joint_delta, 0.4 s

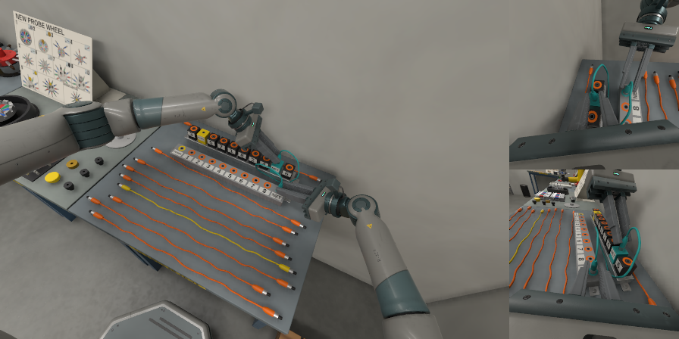R joints 51 48 -61 79 -56 52 -74, 694 -205 56, 22 84 -49, 97 -26 0, 22. L joints 71 8 -73 58 -89 52 -36, 779 -141 93, 18 -69 -70, -97 -26 1, 22. Torso joints 721. Base. Camera 263 -250 682, 58 20 -79, 42 -90 8

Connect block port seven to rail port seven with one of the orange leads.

R522523501522498516526500 L524522500537500522529500 B500500500
